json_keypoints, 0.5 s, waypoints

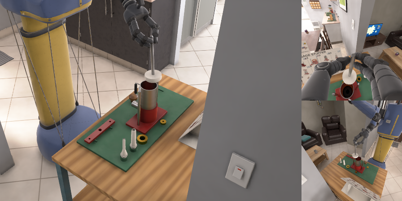R 878 -231 1353, 81 -27 -51, -33 -94 -3, 7, tips 0 -14 176, 15 14 177, -15 16 178. Base. Camera 1562 -1260 2030, -42 65 -63, 82 58 5
{"arm": {"points": [780.1, -198.3, 1414.7, 882.2, -218.6, 1353.5, 873.4, -243.7, 1352.8], "thumb": [0.0, -14.4, 176.3], "index": [15.2, 13.9, 177.1], "middle": [-15.2, 15.5, 177.9]}, "base": [0.0, 0.0, 0.000]}

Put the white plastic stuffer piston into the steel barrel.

{"arm": {"points": [751.1, -167.4, 1360.8, 852.0, -190.8, 1299.4, 845.3, -209.7, 1298.9], "thumb": [0.0, -4.9, 172.6], "index": [15.2, 8.8, 174.5], "middle": [-15.2, 7.4, 174.9]}, "base": [-0.5, 0.4, 0.001]}
